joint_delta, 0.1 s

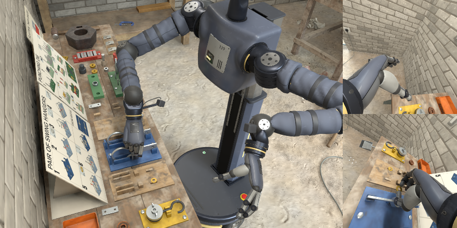R joints 64 18 -78 92 60 -58 10, 515 78 67, 0 0 -100, 46 89 0, 6, tips 18 31 107, 18 61 108, 6 44 66, -10 41 59, -21 41 53. L joints 70 105 -76 136 35 -68 156, 448 483 247, 78 -13 -61, -4 -99 15, 96, tips 15 12 123, 21 -106 124, 4 -106 125, -13 -107 122, -28 -104 102. Torso joints 739. Base. Camera 864 797 1025, -41 -60 -69, -84 54 3

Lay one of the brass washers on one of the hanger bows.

R511534499516528504483494t500503499i501496498m500501499r500501499l500500500 L500500501500501499499500 B500500500
